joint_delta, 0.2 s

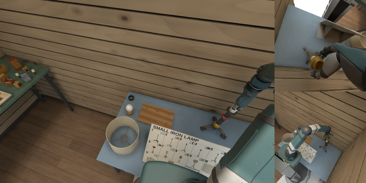R joints 21 35 88 57 -171, 587 -227 1092, 52 -30 -80, -69 40 -60, 56, tips 15 11 124, 24 82 125, 6 82 125. Torso joints 742. Base. Camera 12 197 1693, 60 20 -78, 32 -95 0

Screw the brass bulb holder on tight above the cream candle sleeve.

R500500500500501480t500501500i500495500m500494500 B500500500
